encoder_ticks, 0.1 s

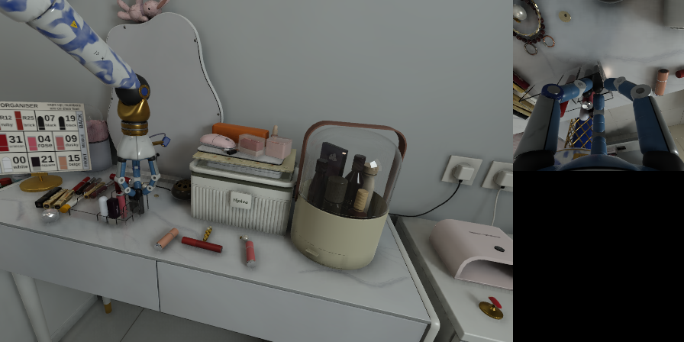R joints 9 47 25 89 -25 53 130, 566 64 78, -5 -3 -100, -25 -97 4, 21, tips 0 -19 146, 16 9 147, -15 10 146. Torso joints 503. Base. Camera 370 -594 419, 63 67 -39, 75 -65 9
2154,2578,2338,3059,1766,2653,3523,21,0,-19,146,16,9,147,-15,10,146,503,0,0,2048

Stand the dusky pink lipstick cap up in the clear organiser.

2203,2530,2358,3101,1797,2626,3499,21,0,-18,146,17,10,147,-15,9,146,503,0,0,2048
